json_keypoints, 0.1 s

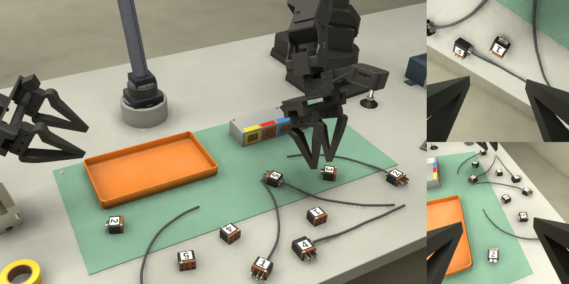R 287 -209 185, 33 76 -56, 93 -35 7, 66. L 409 142 103, 49 -11 -86, -32 90 -30, 52. Camera 853 -314 577, -70 40 -59, 49 87 0
{"right": {"points": [246.9, -299.2, 253.0, 246.6, -193.3, 182.2, 326.7, -223.8, 188.4]}, "left": {"points": [349.3, 154.8, 206.9, 397.1, 174.4, 92.8, 420.2, 109.6, 114.1]}}

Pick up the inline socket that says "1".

{"right": {"points": [246.8, -299.3, 252.9, 246.6, -193.3, 182.1, 326.7, -223.8, 188.3]}, "left": {"points": [359.6, 139.2, 194.8, 413.2, 170.1, 85.9, 423.3, 99.4, 94.6]}}
